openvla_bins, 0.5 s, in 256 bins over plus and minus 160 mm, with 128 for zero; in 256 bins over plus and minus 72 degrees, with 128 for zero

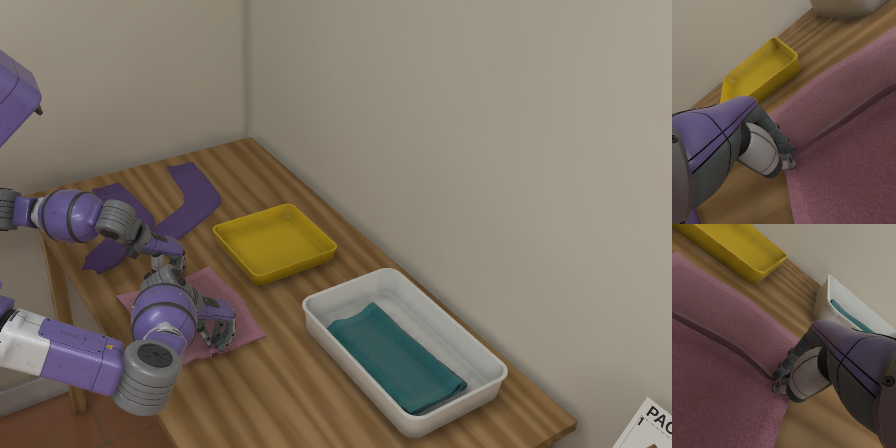R -258 245 1745, -5 82 57, 84 -28 47, 0, tips 16 36 124, 21 51 126, 4 49 125, -13 47 122. L -383 131 1900, -5 82 56, -84 28 -47, 2, tips 16 -36 124, 21 -53 126, 9 -53 127, -12 -47 122. Base. Camera 2022, 5 -82 -57

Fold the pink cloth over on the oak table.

140 68 114 133 115 114 0 128 128 128 128 128 128 128 128 128 128 128 128 115 78 99 133 119 118 0 128 128 128 128 128 128 128 128 128 128 128 128 128 128 128
